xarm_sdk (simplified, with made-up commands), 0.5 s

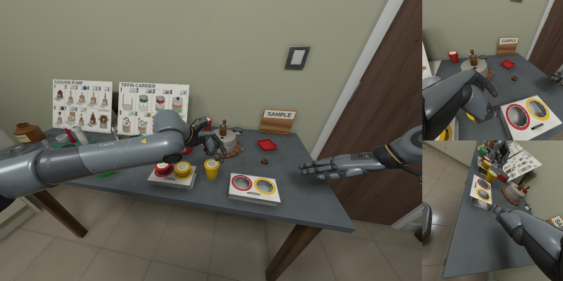R 394 -437 92, -5 -5 -100, 69 72 -7, 27, tips 58 103 74, 33 141 99, 6 153 101, -21 141 101. L 520 -82 141, -25 -56 -79, -95 29 9, 9, tips 17 -28 123, 25 -64 124, 6 -44 72, -13 -41 64. Base. Camera 138 -9 467, 83 -8 -56, -9 -100 0
right.set_servo_cartesian([393.6, -437.0, 92.0, -176.2, -0.2, 136.2])
right.set_gripper_position(241)
right.move_thumb(58.1, 103.0, 73.6)
right.move_index(33.1, 141.0, 99.0)
right.move_middle(5.6, 152.5, 101.4)
right.move_ring(-21.5, 141.1, 101.2)
left.set_servo_cartesian([520.2, -81.8, 140.7, 173.1, -37.5, -102.7])
left.set_gripper_position(81)
left.move_thumb(17.1, -28.0, 123.0)
left.move_index(25.0, -63.7, 124.1)
left.move_middle(5.6, -43.6, 71.8)
left.move_ring(-13.2, -40.5, 64.4)
base.move(0.0, 0.0, 0.0)

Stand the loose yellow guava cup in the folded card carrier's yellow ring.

right.set_servo_cartesian([394.0, -436.7, 91.8, -176.2, -0.2, 136.2])
right.set_gripper_position(242)
right.move_thumb(58.2, 103.0, 73.6)
right.move_index(33.3, 143.9, 95.1)
right.move_middle(5.6, 152.7, 101.2)
right.move_ring(-21.4, 143.8, 97.5)
left.set_servo_cartesian([541.6, -59.0, 128.1, 173.2, -37.5, -105.9])
left.set_gripper_position(491)
left.move_thumb(17.1, 3.0, 124.0)
left.move_index(28.0, -94.7, 125.1)
left.move_middle(5.6, -43.6, 74.2)
left.move_ring(-13.2, -40.6, 66.7)
